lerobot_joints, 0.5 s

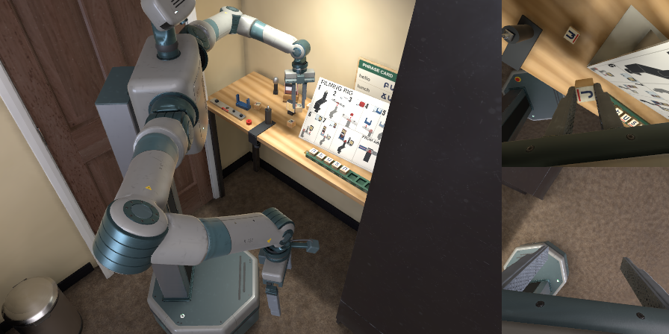R joints 2 109 -30 132 81 -54 56, 357 -506 285, 8 -2 -100, -26 -96 0, 128. L joints 44 74 -61 106 83 -74 121, 485 458 180, 0 -17 -98, 100 4 0, 31. Torso joints 891. Base. Camera 316 -1027 1249, -3 71 -70, 100 0 -4
{"right_j1.pos": 1.6, "right_j2.pos": 109.0, "right_j3.pos": -30.0, "right_j4.pos": 132.5, "right_j5.pos": 81.3, "right_j6.pos": -53.9, "right_j7.pos": 56.2, "right_grip.pos": 100, "left_j1.pos": 43.9, "left_j2.pos": 73.8, "left_j3.pos": -60.6, "left_j4.pos": 106.1, "left_j5.pos": 83.1, "left_j6.pos": -73.5, "left_j7.pos": 120.7, "left_grip.pos": 24, "t1.pos": 890.6, "forward.pos": 0.0, "left.pos": 0.0, "turn_left.pos": 0.0}

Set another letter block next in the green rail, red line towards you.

{"right_j1.pos": 1.8, "right_j2.pos": 109.1, "right_j3.pos": -30.1, "right_j4.pos": 132.5, "right_j5.pos": 81.4, "right_j6.pos": -53.7, "right_j7.pos": 56.2, "right_grip.pos": 100, "left_j1.pos": 50.7, "left_j2.pos": 54.0, "left_j3.pos": -60.7, "left_j4.pos": 102.7, "left_j5.pos": 72.0, "left_j6.pos": -81.8, "left_j7.pos": 154.2, "left_grip.pos": 0, "t1.pos": 890.3, "forward.pos": 0.0, "left.pos": 0.0, "turn_left.pos": 0.0}
